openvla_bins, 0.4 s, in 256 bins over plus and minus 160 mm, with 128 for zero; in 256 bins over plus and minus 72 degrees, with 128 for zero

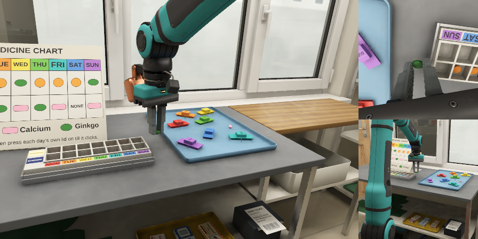R -61 24 686, -4 94 34, -73 20 -65, 16. Camera 331, 5 -94 -34

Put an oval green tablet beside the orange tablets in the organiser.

105 140 133 127 127 127 29
